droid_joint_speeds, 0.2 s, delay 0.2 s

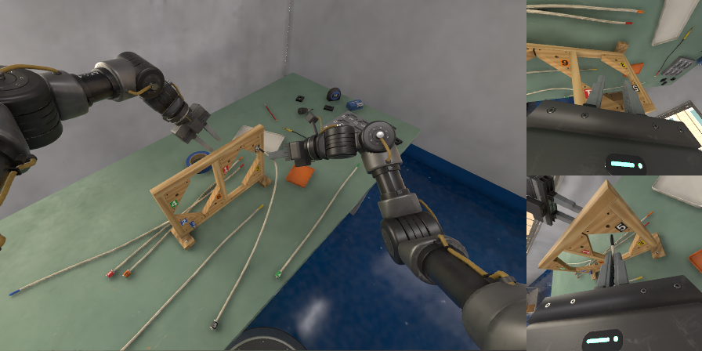R joints 42 10 -16 84 -78 -27 -100, 626 -34 227, 34 77 -54, 60 -62 -51, 4. L joints 92 23 -109 59 -50 33 3, 682 162 229, 6 -53 -85, 71 -58 41, 32. Torso joints 852. Base. Head 0 50. Camera 127 0 724, 64 0 -77, 0 -100 0

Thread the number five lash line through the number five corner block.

[0.00, -0.01, -0.01, 0.01, 0.00, -0.01, 0.01, 1.00, -0.06, -0.64, -0.55, -1.04, 0.23, 0.81, -0.08, 0.71, 0.000, 0.000, 0.000, 0.00, 0.00, 0.00]
